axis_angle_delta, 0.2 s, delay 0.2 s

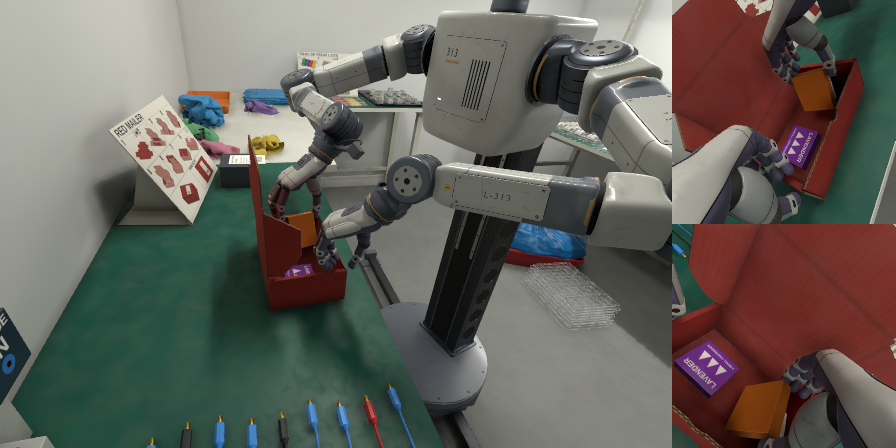R 496 -58 104, 1 3 -100, 100 -6 1, 62, tips 15 7 125, 21 83 125, 4 85 125, -13 83 122, -27 81 109. L 484 124 102, 0 0 -100, -65 76 0, 20, tips 15 -30 124, 21 -65 126, 4 -64 125, -12 -65 121, -28 -67 109. Base. Camera 773 556 496, -45 -73 -52, -87 49 6

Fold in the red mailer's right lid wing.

right position: -2.8 -10.5 2.3; rotation: 0.96 0.05 0.27 17.4; gripper: 7.1; thumb: 0.0 -0.3 0.0; index: 0.0 0.7 0.0; middle: 0.0 0.6 0.0; ring: 0.0 0.8 0.0; little: 0.0 1.2 -0.1
left position: 3.9 -8.3 -3.7; rotation: 0.02 0.03 -1.00 2.5; gripper: 2.0; index: 0.0 0.1 -0.1; middle: 0.0 0.0 0.1; ring: 0.0 0.0 0.0; little: 0.0 0.0 0.0
base: 0.0 0.0 0.0
